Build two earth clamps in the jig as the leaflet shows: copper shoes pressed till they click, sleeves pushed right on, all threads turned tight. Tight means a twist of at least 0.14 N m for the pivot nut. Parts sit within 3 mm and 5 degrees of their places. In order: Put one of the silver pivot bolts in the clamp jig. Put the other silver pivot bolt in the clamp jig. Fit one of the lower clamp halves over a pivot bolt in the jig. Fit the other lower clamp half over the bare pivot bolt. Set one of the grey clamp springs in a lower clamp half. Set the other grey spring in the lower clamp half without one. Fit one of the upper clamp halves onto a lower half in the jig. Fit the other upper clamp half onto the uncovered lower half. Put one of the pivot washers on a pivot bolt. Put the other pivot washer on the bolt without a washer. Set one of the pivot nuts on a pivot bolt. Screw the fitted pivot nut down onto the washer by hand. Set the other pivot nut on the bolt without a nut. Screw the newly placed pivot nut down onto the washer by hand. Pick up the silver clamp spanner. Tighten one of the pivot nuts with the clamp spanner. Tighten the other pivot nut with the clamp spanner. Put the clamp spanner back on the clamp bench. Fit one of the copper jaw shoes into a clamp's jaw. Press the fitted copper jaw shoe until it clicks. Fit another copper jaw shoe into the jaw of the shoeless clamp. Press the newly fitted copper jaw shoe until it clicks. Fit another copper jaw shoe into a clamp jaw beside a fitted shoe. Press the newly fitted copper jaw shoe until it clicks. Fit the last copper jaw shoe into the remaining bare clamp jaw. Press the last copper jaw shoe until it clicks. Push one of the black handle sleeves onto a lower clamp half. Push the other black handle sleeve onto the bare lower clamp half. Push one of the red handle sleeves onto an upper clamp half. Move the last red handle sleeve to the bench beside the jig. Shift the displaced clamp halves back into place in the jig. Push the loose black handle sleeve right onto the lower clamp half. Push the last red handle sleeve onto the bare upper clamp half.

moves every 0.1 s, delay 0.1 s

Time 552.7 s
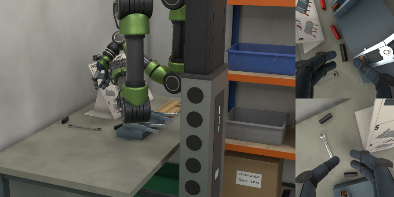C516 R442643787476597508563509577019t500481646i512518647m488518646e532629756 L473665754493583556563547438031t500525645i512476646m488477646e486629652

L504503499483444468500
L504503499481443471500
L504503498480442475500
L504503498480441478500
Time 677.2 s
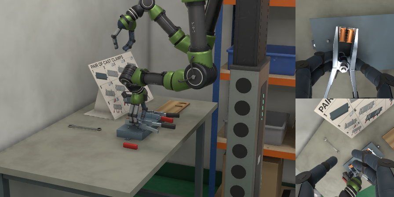C516 R468598798474597502588523543027t500477646i512522646m488521646e563603794 L488673746500600500551500586035t500525645i512473646m488473647e548604681

L496498497500489500500
L497498498500491500500
L498498498500494500500
hold
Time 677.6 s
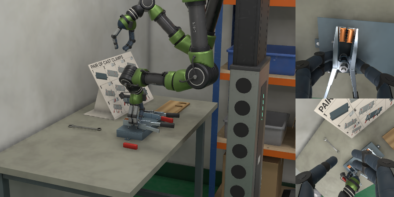C516 R468598798474597502588523543027t500477646i512522646m488521646e563603794 L486674746500600500541500591035t500525645i512473646m488473647e550604681

hold
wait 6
Li500526490
hold
hold
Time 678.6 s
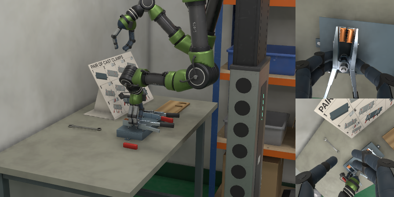C516 R468598798474597502588523543027t500477646i512522646m488521646e563603794 L486674745500600500540500592035t500525645i512473646m488473647e550604681

hold
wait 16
L500498501498500498500t500472488
L500498502496500497500
L499499502496500497500
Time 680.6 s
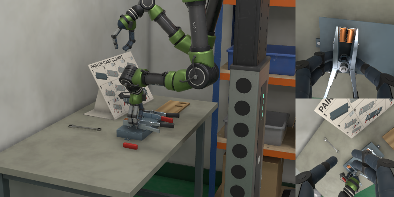C516 R468598798474597502588523543027t500477646i512522646m488521646e563603794 L486674746501600499540500592035t500525645i512474646m488473647e548604682

L500501501
hold
L501500499
L501499500
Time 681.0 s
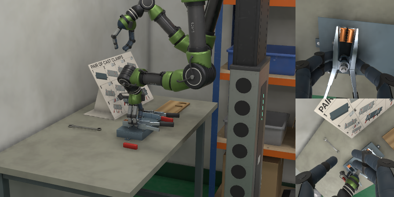C516 R468598798474597502588523543027t500477646i512522646m488521646e563603794 L486674746503600496540502591035t500525645i512474646m488473647e547605682

L501500500
L501500500
L501500500
hold
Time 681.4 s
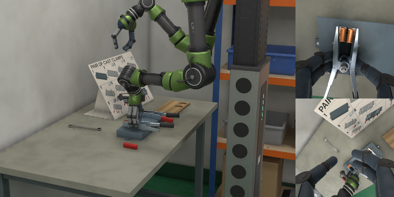C516 R468598798474597502588523543027t500477646i512522646m488521646e563603794 L486675746503600496540502592035t500525645i512474646m488473647e547605683

L501499500
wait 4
Lt500472489
hold
hold
Lm500527489
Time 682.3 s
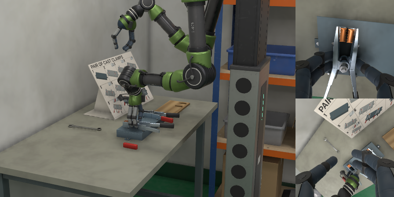C516 R468598798474597502588523543027t500477646i512522646m488521646e563603794 L486675746503600496540502592035t500525645i512474646m488473647e547605683

hold
hold
Lt500471488i500525491
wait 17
L501499500
hold
L500500500
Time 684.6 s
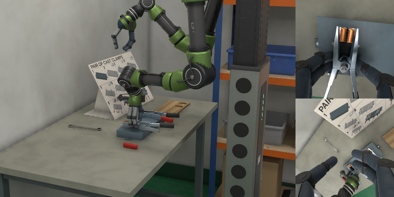C516 R468598798474597502588523543027t500477646i512522646m488521646e563603794 L486676746503600496540502591035t500525645i512474646m488473646e547605683

L500500500
L501501500500501500500
L501501500
hold
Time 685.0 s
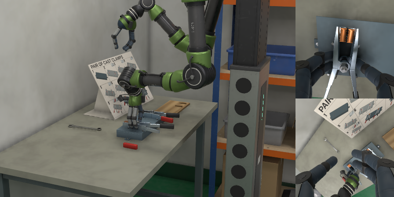C516 R468598798474597502588523543027t500477646i512522646m488521646e563603794 L486676746503600496541502591035t500525645i512474646m488473646e547605683

hold
hold
hold
hold
hold
hold
hold
hold
Lt500472489
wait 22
Lm500527489
hold
hold
hold
hold
hold
hold
hold
hold
hold
hold
hold
hold
hold
hold
hold
Lt500485496i500513497m500514496
Lt500501500i500501500m500501500
Lt500502500i500499500m500499500
Lt500503500i500498500m500498500
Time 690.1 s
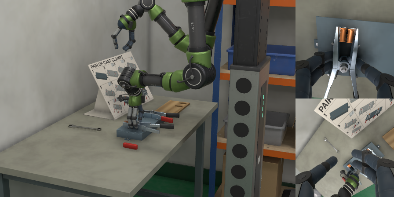C516 R468598798474597502588523543027t500477646i512522646m488521646e563603794 L486676746503600496541502591038t500527645i512473646m488472647e547605683

Lt500503500i500497500m500497500
Lt500506500i500494500m500494500
Lt500506500m500495500
Li500497500m500497500
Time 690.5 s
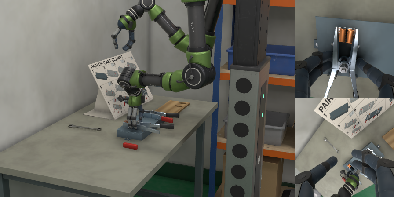C516 R468598798474597502588523543027t500477646i512522646m488521646e563603794 L486676746503600496541502591049t500533645i512467646m488467647e547605683

hold
hold
L500497500
L500493500
L500486500
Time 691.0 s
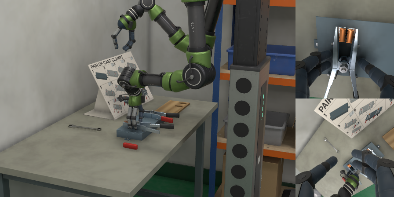C516 R468598798474597502588523543027t500477646i512522646m488521646e563603794 L486676746503600496541502591051t500535645i512467646m488466647e547605683

L501480500
L504476500500499500500
L510476499500498500500
L520481498501496500500t500492500i500508500m500509500
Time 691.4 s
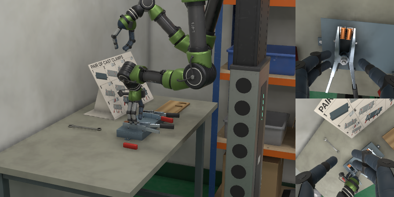C516 R468598798474597502588523543027t500477646i512522646m488521646e563603794 L487668746503600496540502591051t500535645i512467646m488466647e548604682

L533487497501493501500t500498500i500502500m500502500
L546493497501490501500t500487497i500510498m500510498
L557497496501488502500t500496500i500505500m500506500
L560501496501487502500t500497501m500505500
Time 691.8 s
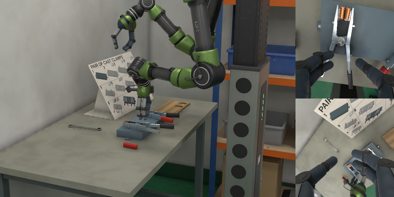C516 R468598798474597502588523543027t500477646i512522646m488521646e563603794 L500665745502600497531502595034t500525644i512474645m488474646e557601671

L557504496502488502500t500499502i500503501m500504501
L547505496502490501500t500495499i500503499m500504499
L536504497502493501500t500482494i500513496m500514496
L523503498501495500500t500496499i500503500m500503499
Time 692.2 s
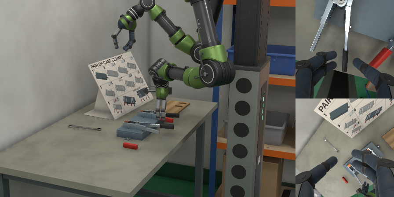C516 R468598797474597502588523543027t500477646i512522646m488521646e563603794 L518667743500600499518501598016t500516642i512482644m488483645e558596654

L513502500t500490497i500509498m500509498
Lt500508503i500495502m500494502
L502500500
Li500494502
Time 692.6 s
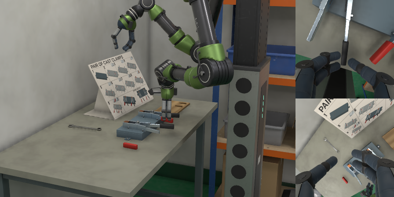C516 R468598798474597502588523543027t500477646i512522646m488521646e563603794 L520667743500600499516501599021t500519644i512481646m488481646e557595651

hold
L501500500
L501504500500500501500
L501509500
L501514499
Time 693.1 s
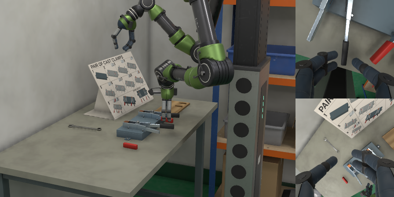C516 R468598798474597502588523543027t500477646i512522646m488521646e563603794 L520668743500600499516501599027t500522645i512478646m488479646e557595651

L501517499
L501517500
L501515500
L501512500
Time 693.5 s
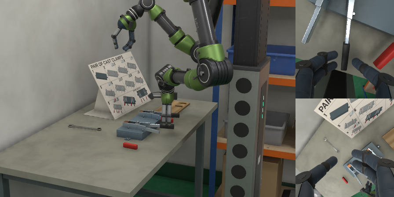C516 R468598798474597502588523543027t500477646i512522646m488521646e563603794 L520673743500600499516501599027t500522645i512478646m488479646e556595652

L501508500
L501505500
hold
hold
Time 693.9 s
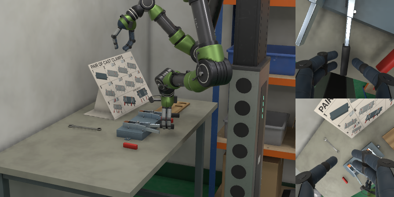C516 R468598798474597502588523543027t500477646i512522646m488521646e563603794 L520676743500600499516501599027t500522645i512478646m488479646e556596653

Lt500497500i500504500m500503500
Lt500496500m500504500
Li500505500m500504500
Lt500496500i500505500m500504500
Lt500496500i500505500m500504500
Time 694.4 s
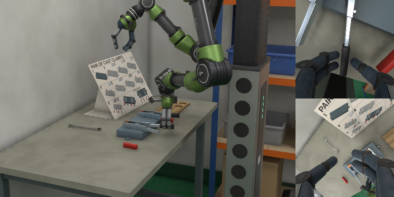C516 R468598798474597502588523543027t500477646i512522646m488521646e563603794 L520676743500600499516501599019t500519645i512483646m488482646e556596653

Lt500496500i500505500m500504500
Lt500496500i500505500m500504500
Lt500496500i500502500m500504500
Lt500501500i500499500m500505500
